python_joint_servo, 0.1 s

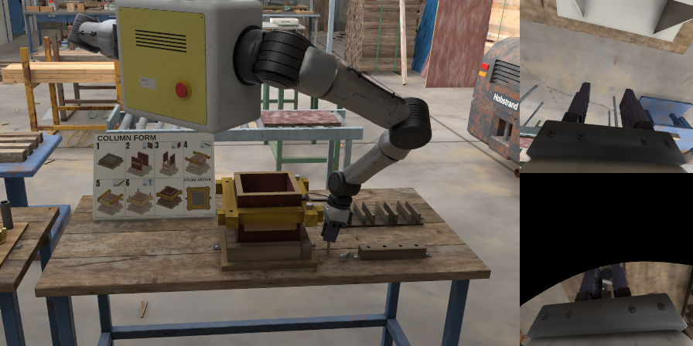R joints 62 34 -121 88 75 -40 -70, 385 -192 65, -13 16 -98, 75 66 0, 18. L joints 86 75 -115 87 90 -61 -126, 449 561 288, 1 0 -100, -67 74 0, 49. Torso joints 541. Camera -930 -882 826, 76 55 -36, 59 -81 2
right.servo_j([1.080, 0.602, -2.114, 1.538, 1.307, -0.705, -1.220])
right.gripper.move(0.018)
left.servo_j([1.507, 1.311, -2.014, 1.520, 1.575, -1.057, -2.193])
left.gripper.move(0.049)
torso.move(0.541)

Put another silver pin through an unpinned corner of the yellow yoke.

right.servo_j([1.135, 0.649, -2.099, 1.645, 1.284, -0.754, -1.137])
right.gripper.move(0.000)
